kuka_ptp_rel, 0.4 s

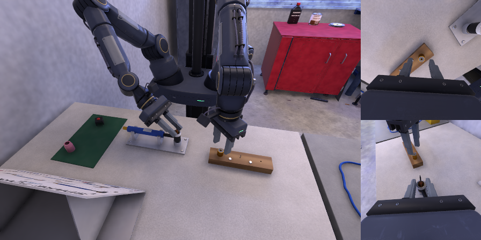R joints 12 43 25 107 48 20 66, 505 20 79, 25 79 -56, 95 -31 -1, 25. L joints -36 48 -48 83 16 61 124, 536 179 78, 0 0 -100, -73 -68 0, 44. Torso joints 502. Base. Camera 944 154 519, -73 -19 -65, -24 97 -2

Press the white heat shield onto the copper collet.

R: PTP_REL {A1 -0.18, A2 -0.43, A3 -0.09, A4 0.13, A5 -0.02, A6 0.16, A7 0.32}
R: GRIP(0.1)
L: PTP_REL {A1 -0.05, A2 -0.05, A3 -0.02, A4 0.13, A5 -0.01, A6 -0.10, A7 -0.01}
